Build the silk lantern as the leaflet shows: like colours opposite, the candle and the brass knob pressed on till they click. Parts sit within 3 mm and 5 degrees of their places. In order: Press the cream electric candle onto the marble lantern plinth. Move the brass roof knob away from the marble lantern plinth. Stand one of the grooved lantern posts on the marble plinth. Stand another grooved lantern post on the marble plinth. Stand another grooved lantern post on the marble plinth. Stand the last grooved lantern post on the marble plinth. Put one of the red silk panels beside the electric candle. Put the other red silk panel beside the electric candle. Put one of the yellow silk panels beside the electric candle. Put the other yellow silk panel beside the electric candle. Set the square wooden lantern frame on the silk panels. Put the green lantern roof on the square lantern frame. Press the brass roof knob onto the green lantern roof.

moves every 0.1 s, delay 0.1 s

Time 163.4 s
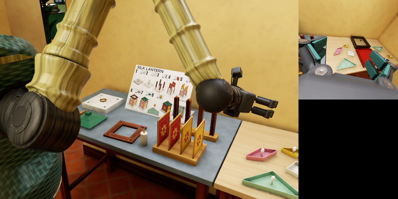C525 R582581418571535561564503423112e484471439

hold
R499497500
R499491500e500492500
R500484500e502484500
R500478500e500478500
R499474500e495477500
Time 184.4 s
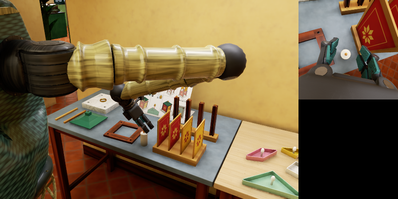C525 R497655508547585526549500413064e564556438

R500532501
R499528500500499500495
R499520500
R499513500500500500496
R500507500
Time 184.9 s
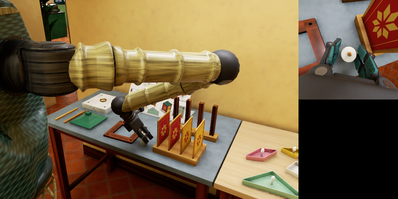C525 R497671508546585526549500413047e562562443

R499504499
hold
hold
R500499500500500500497
hold
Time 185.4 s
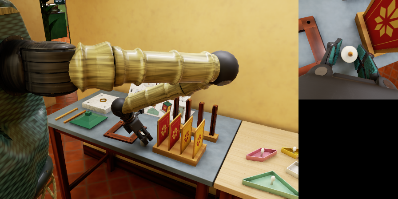C525 R497673508546585526549500413043e561563444

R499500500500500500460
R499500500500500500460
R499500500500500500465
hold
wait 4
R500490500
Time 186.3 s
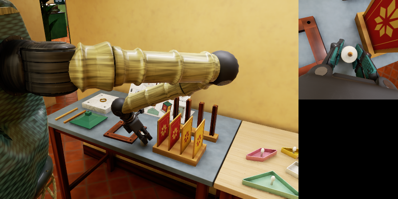C525 R497673508546585526549500413034e561563444

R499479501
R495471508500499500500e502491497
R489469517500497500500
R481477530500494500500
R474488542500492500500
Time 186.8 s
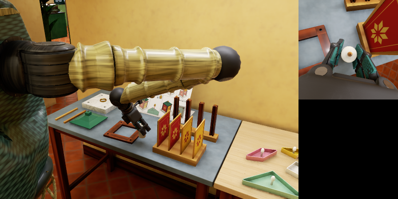C525 R494660513545585528552500415035e562559443

R470496547500491499500
R470497548501490499500
R470497547501490500500
R470498546500491501500
R470499546500491501500e477501533
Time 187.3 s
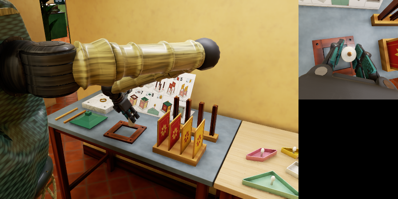C525 R478658539540585535566499425034e551556465

R470499547501490500500e477502531
R470498546501490500500e476501530
R470498546501490500500
R470498547500491501500
R471498547500491501500
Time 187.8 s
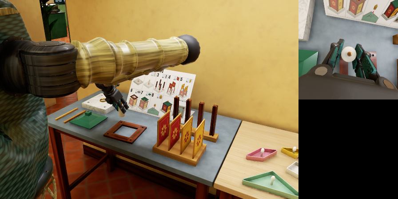C525 R462658565533585541578499438034e537556484

R471498546501490500500
R471499546501490500500
R470498546501490500500
R470498547501490501500
R471499546501491501500
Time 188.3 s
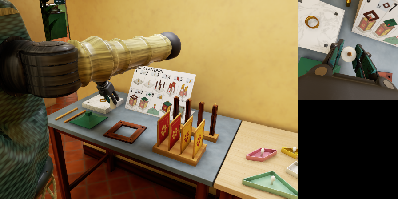C525 R446657591525585546588499453034e520556499

R472499544500491500500
R474498541501491500500e472508517
R476498537501492500500e473508515
R480499532501493500500
R483498528501494501500
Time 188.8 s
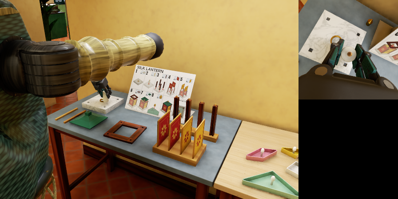C525 R431657614518585549594499467034e503559510

R486500523501495501500
R490500518501497500500
R493500513500498500500
R495500508500498500500
hold
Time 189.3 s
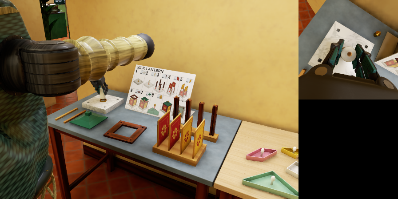C525 R425656625514585551596500473034e493560515

R500499501
hold
hold
hold
R500500499
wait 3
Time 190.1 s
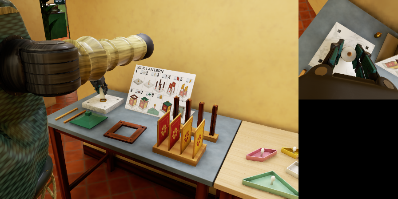C525 R425656625514585551597500474034e493560515

hold
R500501500
R500503500
R501504500
R501504500
R501503500500499499500
R500503500
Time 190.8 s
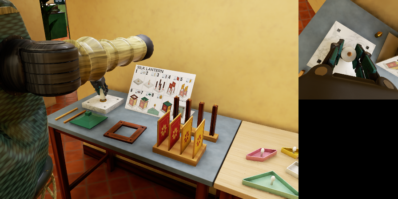C525 R425658625514585551597500474034e492561515

R500503501
R500504500
R500505500
R499505499
R499504499
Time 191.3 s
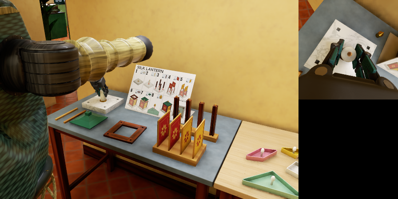C525 R425661625514585551597499475034e492562515

R500499500
hold
hold
hold
hold
hold
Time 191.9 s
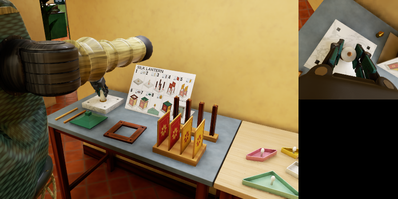C525 R425661625514585551597499475034e492563515

hold
R499498499
R499497499
R499498500
hold
R499502500
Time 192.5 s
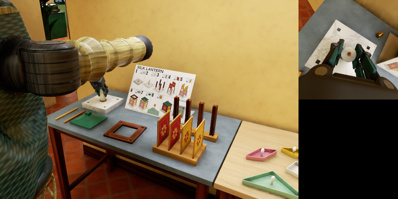C525 R425660625514585551597499475034e492562515

R499503500
R499504500
R500504499
R500505499
R499504500
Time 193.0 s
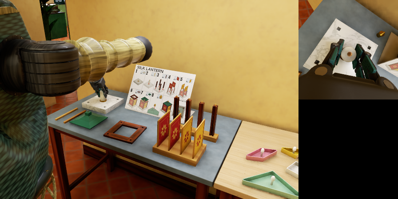C525 R425662625514585551597499475034e491563515

R500500500
hold
R499500500
hold
hold
hold
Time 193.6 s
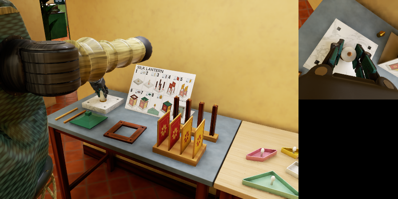C525 R425662625514585551597499475034e491563515

R499503499
R499506499
R499508500
R499510500
R500512500
R499513500
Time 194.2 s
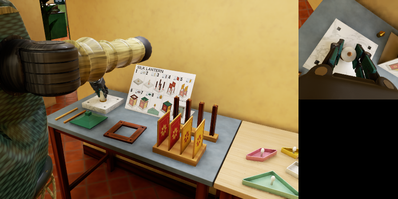C525 R425662625514584552597499475034e490563515

hold
R499512500
R499508500
R499504499
R499501499
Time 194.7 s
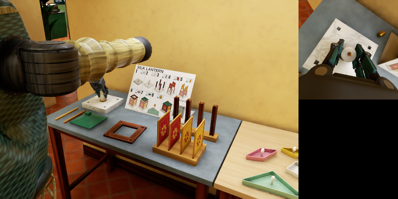C525 R425662625514584552597499475034e491564515

R499498500
R499497500
hold
hold
R499498499
R499499499500500500528
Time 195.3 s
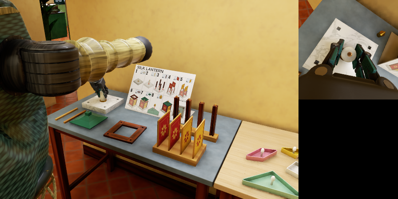C525 R425662625514585551597499475034e491563515

R499500499
hold
hold
R500499500
R500491500
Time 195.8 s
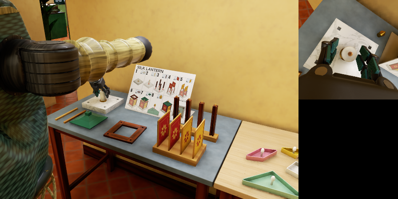C525 R425662625514585551597499475062e491563515

R500482500
R501477501500501500500
R504475504501504500500
R509474510504508499500
R514472515507511498500
